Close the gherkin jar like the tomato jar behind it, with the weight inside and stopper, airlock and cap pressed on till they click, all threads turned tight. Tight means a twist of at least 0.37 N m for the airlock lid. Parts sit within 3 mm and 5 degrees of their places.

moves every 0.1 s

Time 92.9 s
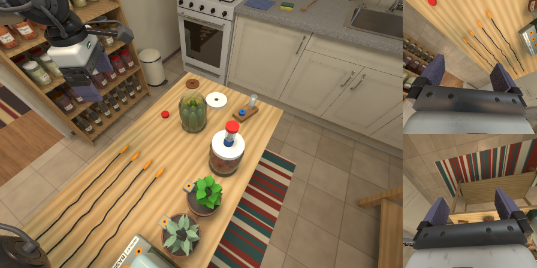C556 R656592262499600505446504416094e626567187 L439573334502600503505503400094e368532291

hold
R500498500 L500498500
R500492500e500492500 L500492500e500492500
R500485500e500484500 L500485500e500484500
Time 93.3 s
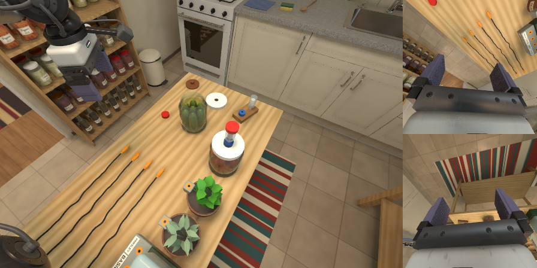C556 R656591262499600505446504416094e626567187 L439572334502600503505503400094e368531291

R500478501e500478500 L500478500e500478500
R500474500e500476501 L500474500e501476499
R500473500e500477501 L500474500e501476499
R500477500e500479500 L500477500e500478500
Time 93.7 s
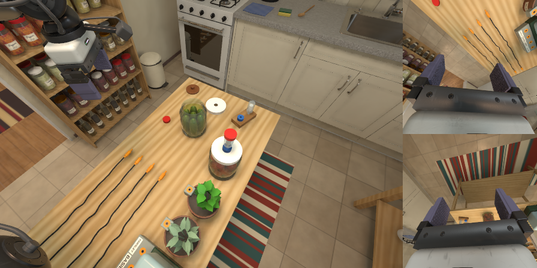C556 R656583262499600505446504416094e627560186 L439564332502600503505503400094e368525289

R500479500e500478500 L500478500e500478501
R500478500e500477500 L500478500e500478500
R500479500e500478500 L500479500e500479500
R500479500e500479500 L500479500e500479500
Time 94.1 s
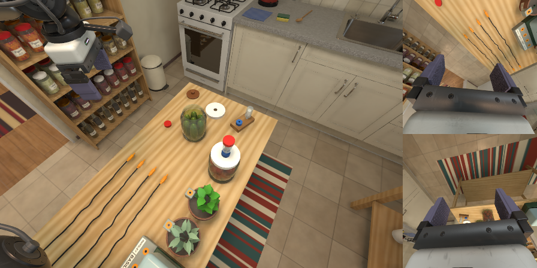C556 R653587264499600505446504416094e624564189 L437567334502600503505503400094e366528291

R500480500e500479500 L500479500e500479500
R500480500e500480500 L500480500e500479500
R500483500e500481499 L500484500e499481501
R500490500e500487499 L500491500e499487501
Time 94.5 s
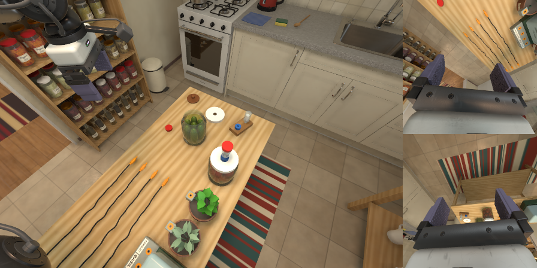C556 R654588261499600505445504416094e624564185 L437569333502600503505503400094e366528290

Le500495501
hold
L500499500
R500499500
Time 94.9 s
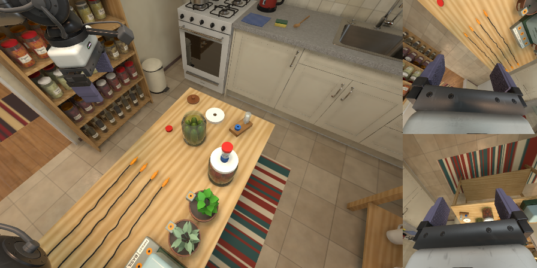C556 R653594262499600505446504416094e624569187 L437575334502600503505503400094e365534291

hold
B500500497
B502500490
B504500478
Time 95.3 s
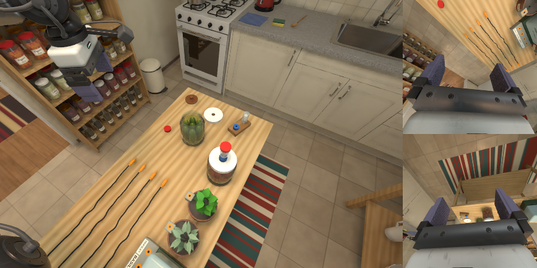C556 R654591264499600505446504416094e625566188 L438571335502600503505503400094e367530292

B506500466
B508500455
B510501445
B512502436
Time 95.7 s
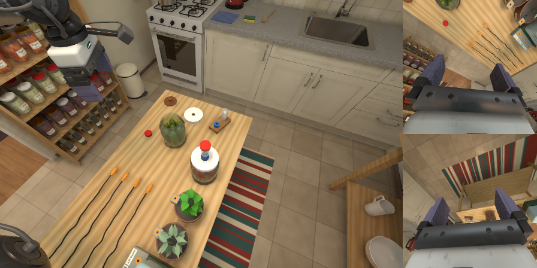C556 R660586261499600505444504417094e630561189 L445567336502600503503503400094e371525291

B513502430
B514502424
B514503421
B514504420
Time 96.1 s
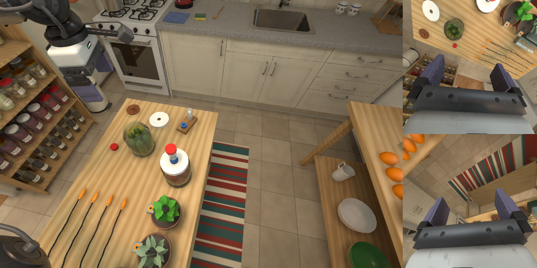C555 R657589260499600505444504417094e626564189 L442570336502600503503503400094e367528291

B513505420
B513506421
B512506426
B511506432
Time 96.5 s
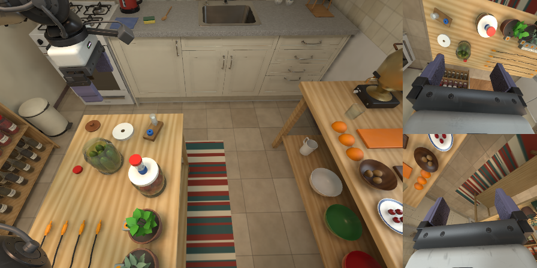C556 R656590253499600505443504418094e624565182 L442570333502600503501503400094e367529290

B509506440
B507506448
B505505458
B504503470
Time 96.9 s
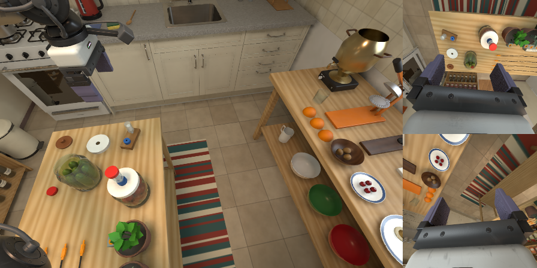C556 R656591262499600505444504417094e625566188 L441571337502600503503503400094e368529293

B503502481
hold
hold
hold
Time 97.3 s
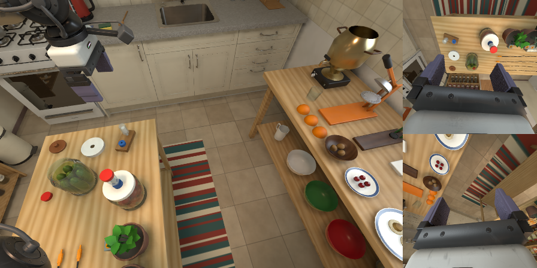C556 R656594264499600505445504416094e627569189 L440574337502600503504503400094e369533294

hold
hold
L498501500500500500486
L490504502500497499500
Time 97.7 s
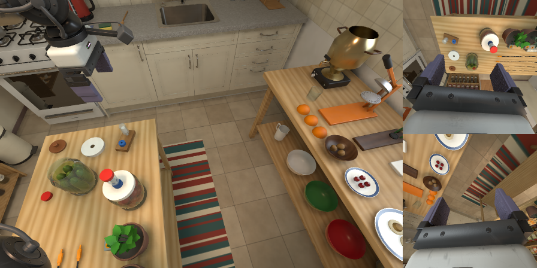C556 R656594264499600505445504416094e626569189 L440575337502600503505503400094e369533294

L480508505500494498500
L472512506500491498500
L468514507500489498500e478539492
L468515507500488498500e481524485
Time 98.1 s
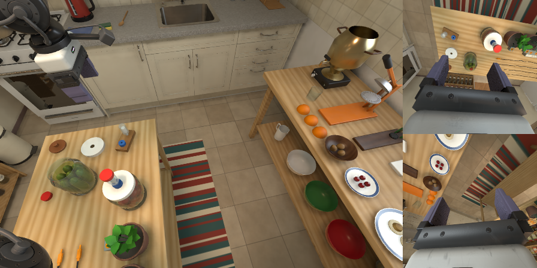C556 R656594264499600505445504416094e626569189 L430579340505600503516502401080e361546292

L467516507501487497500e484498473
L463517508501485497500e487483467
L459519509501482496500e489483466
L456523510502479495500
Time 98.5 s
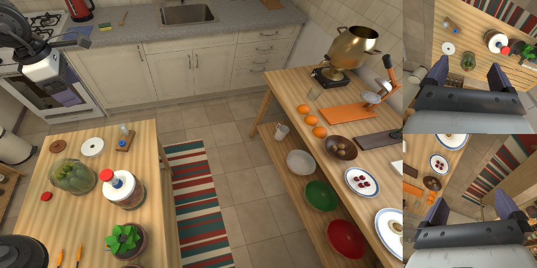C556 R656594264499600505445504416094e626569189 L412587344511599507541502409080e355544280

L453525510503476495500
L451527510504474495500
L452528511504474495500
L453528511505473495500
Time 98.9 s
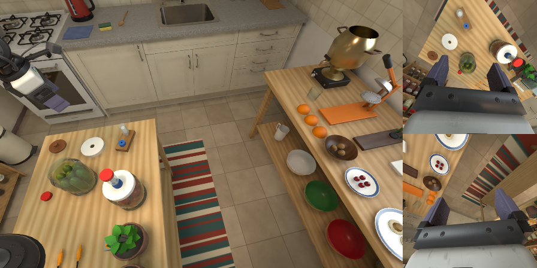C556 R656593264499600505445504416094e626569189 L394597348514598515568502427080e352540269

L455528511506473496500
L456528510506473496500
L457529510506473497500
L457530510507472498500
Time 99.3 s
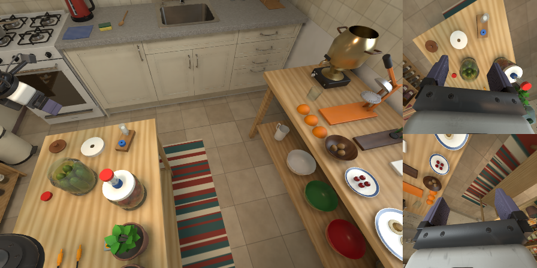C556 R656593264499600505445504416094e626569189 L373611353511595530593501464080e350539264

L458531510507472498500
L459531510507473498500
L460532510507473499500
L460534510507473501500e502506516
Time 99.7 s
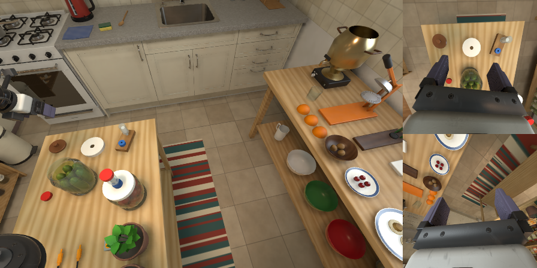C556 R656593264499600505445504416094e626569189 L356624357498591542600500503080e351540267

L460536509507473501500
L461538509507472502500
L462541509507472503500
L463543509507473503500
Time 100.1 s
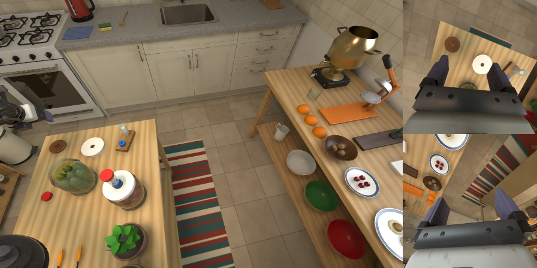C556 R656594264499600505445504416094e626569189 L339641361478586546591500542080e352546276

L464546507506474503500
L467547507506475504500
L471549507505477505500
L474551507504478505500
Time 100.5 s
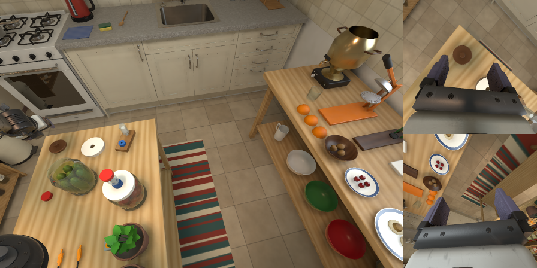C556 R656594264499600505445504416094e626569189 L325660363459581542571500570080e353562286

L479550505504480504500
L485546504503483504500
L491538503502488503500
L495528502501492502500
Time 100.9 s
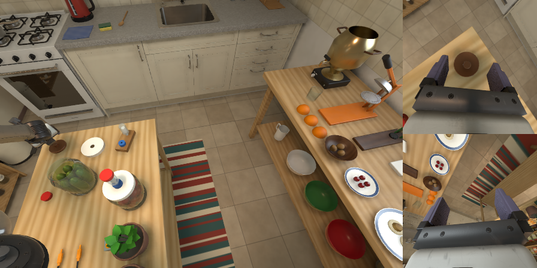C556 R656594264499600505445504416094e626569189 L319678365447578535554499584080e359580296

L498518501500495502500
L499511500500497501500
L500506500
hold
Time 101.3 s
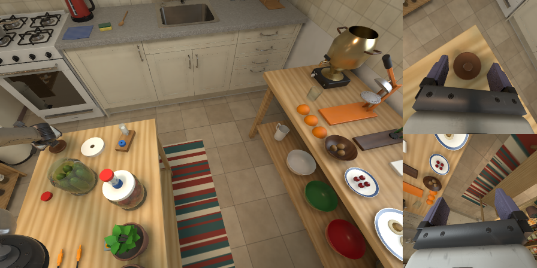C556 R656594264499600505445504416094e626569189 L318682365445577533551500586080e361585298

hold
hold
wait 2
L497509502500499501500
L494518504
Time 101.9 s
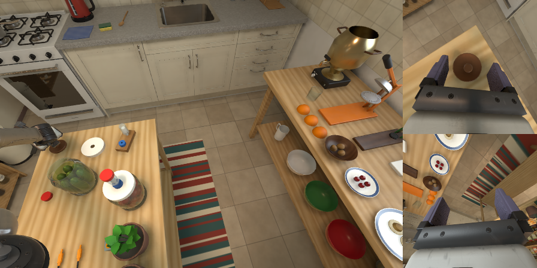C556 R656594264499600505445504416094e627569189 L317684366444577532551500586080e362587299

L495521503
L496516502
L496511502
L498507502
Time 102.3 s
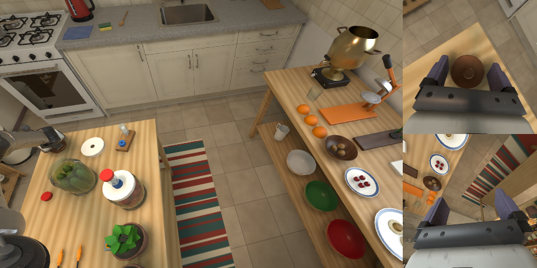C556 R656594264499600505445504416094e626569189 L316691367444576532550500586080e366595301

hold
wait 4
L500500500500500500460
L500500500500500500460
L500500500500500500460
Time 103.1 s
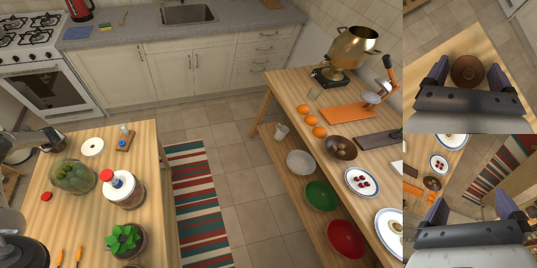C556 R656594264499600505445504416094e626569189 L316691367444576532550500586080e366596301

hold
hold
L500500500500500500460
L500500500500500500460
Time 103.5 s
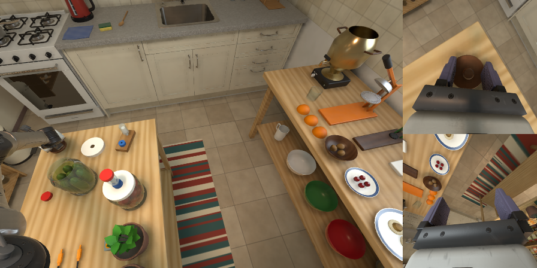C556 R656594264499600505445504416094e626569189 L316691367444576532551500586048e366596301

L500500500500500500460
L500500500500500500460
L500500500500500500461
hold
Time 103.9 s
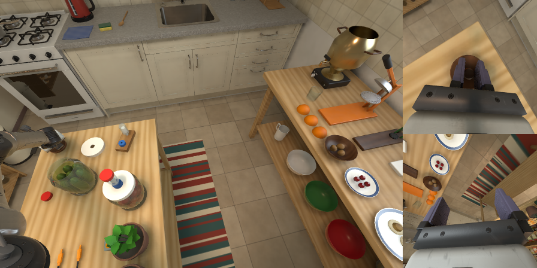C556 R656594264499600505445504416094e626569189 L316691367444576532551500586021e366596301

hold
hold
hold
L500496500
L500488500
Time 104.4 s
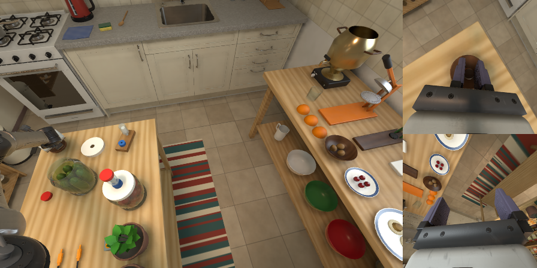C556 R656594264499600505445504416094e626569189 L316690367444576532551500586021e366596301

L500475500
L501464498500499500500
L505456494500497500500
L511451489500496500500
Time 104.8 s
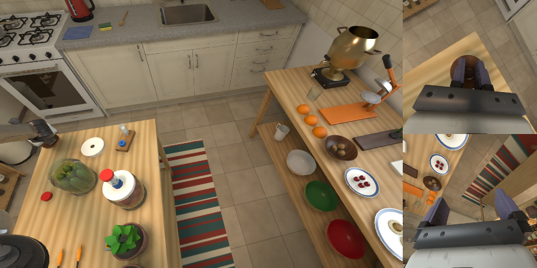C556 R656594264499600505445504416094e626569189 L318675365443576531548500588021e360583297

L518451484500495500500
L523454478500495500500e483458472
L528460473500495500500
L532466469500494499500
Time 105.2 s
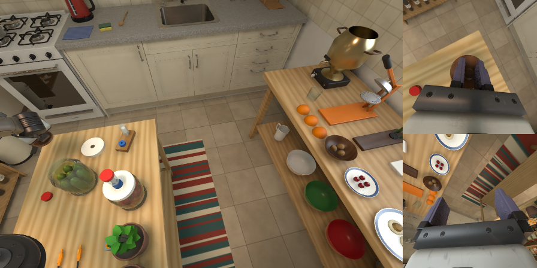C556 R656594264499600505445504416094e626569189 L328657355441576527542500591021e353565286

L535472467500494499500
L537477466500494500500
L539482464500494500500
L541485462499494500500
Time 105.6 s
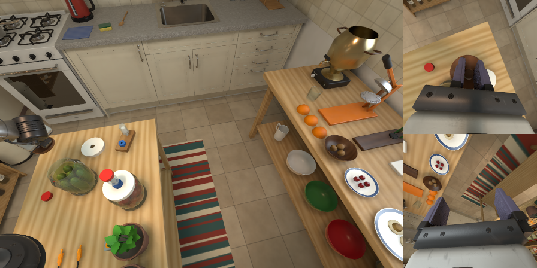C556 R656594264499600505445504416094e626569189 L341648342439576523535499594021e350554278

L541489462499494500500
L541494462500495500500
L538499464500496500500
L533502468499497500500
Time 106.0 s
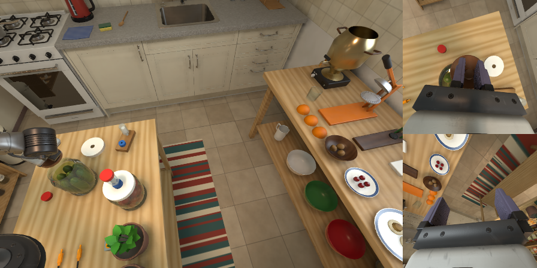C556 R656594264499600505445504416094e626569189 L359645325438576519528500596021e350551274

L525504477499497500500
L517505485
L510505491
L505505495
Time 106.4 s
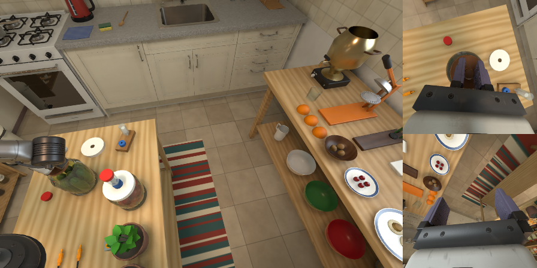C556 R656594264499600505445504416094e626569189 L366647319437576517526500597021e350553276

L502504498
hold
hold
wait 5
L499502500
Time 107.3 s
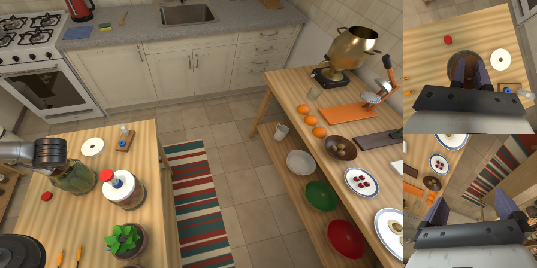C556 R656594264499600505445504416094e626569189 L366648319437576517526500597021e350553277

L499505500
L499509500
L500512500
L500515500
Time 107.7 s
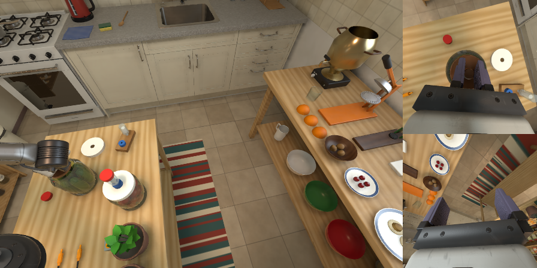C556 R656594264499600505445504416094e626569189 L366651319437576517526500597021e351555279

L500517500
L500517500
L501516501
L501513500
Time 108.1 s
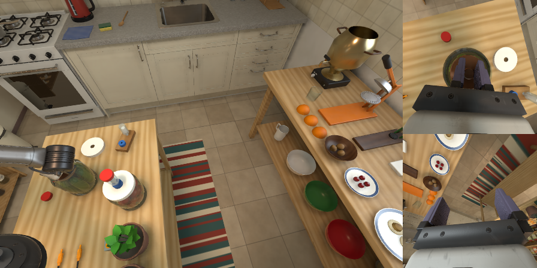C556 R656594264499600505445504416094e626569189 L366658319437576517526500597021e352560283

L500510500
L499507500
L500505500
hold
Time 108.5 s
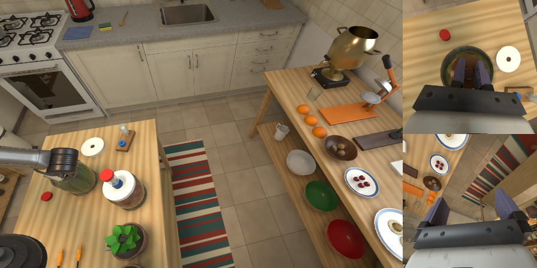C556 R656594264499600505445504416094e626569189 L366662319437576517526500597021e352562285

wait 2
L500501500500500500516
hold
L500500500
L500499500
L502490499
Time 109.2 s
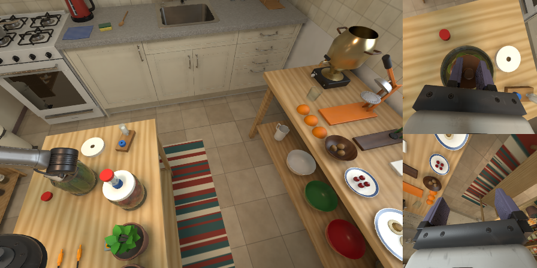C556 R656594264499600505445504416094e626569189 L366662319438576517526500597033e352562284

L504480499
L505471500
L507469503500501499500
L516478517499507495500
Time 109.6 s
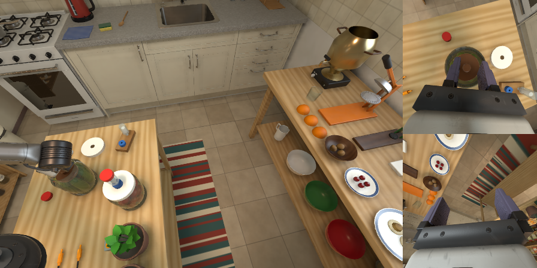C556 R656594264499600505445504416094e626569189 L369650319439577518527500596037e351556280

L526491533497514491500
L531502542495519489500e501513508
L531508543494522487500
L529511540493523487500
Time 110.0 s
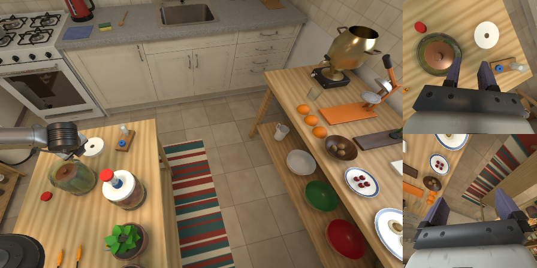C556 R656594264499600505445504416094e626569189 L381651336459588525553500585037e351559282

L527513537492523488500
L526515534491523488500
L525517533490523489500
L523520531489523490500
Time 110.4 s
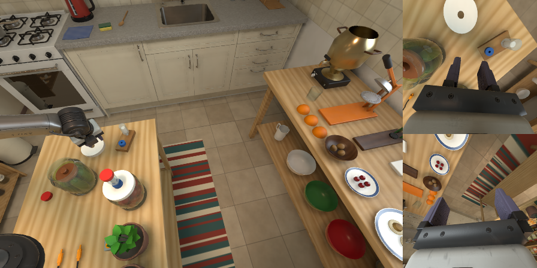C556 R656594264499600505445504416094e626569189 L392657351482596522578500563037e354566289

L523523530489523491500
L522528529488523493500
L521532527488522494500
L516533520489519495500
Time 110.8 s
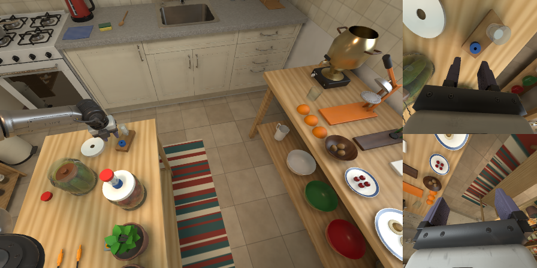C556 R656594264499600505445504416094e626569189 L401670362497600508594500535037e362580300

L510531513492514497500
L504525506495509499500
L502517502497506499500
L500510500
